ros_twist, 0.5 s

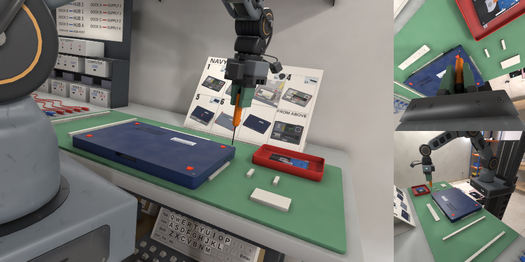R 596 0 162, 0 1 -100, -20 -98 -1, 18. Base. Camera -10 -317 257, 78 57 -27, 61 -78 12

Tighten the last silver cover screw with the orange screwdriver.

twist: {linear: {x: 0.000, y: 0.000, z: -0.004}, angular: {x: 0.00, y: 0.00, z: 0.00}}
gripper: {position: 0.009}
cmd_vel: {linear: {x: 0.000, y: 0.000}, angular: {z: 0.000}}
